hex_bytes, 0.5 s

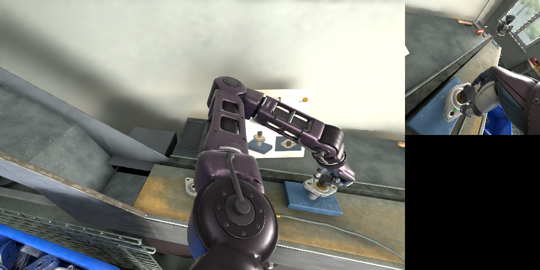R 393 452 287, -1 100 0, 100 1 -9, 30, tips 12 10 104, 13 68 106, 6 37 62, -8 34 55, -18 33 50. Base. Head -72 42. Camera 580, 0 67 74, 100 0 0

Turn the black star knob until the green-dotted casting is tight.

7FD8047F77F17F13B8A2280080080080080080080080080C800800800800800800800800800800800
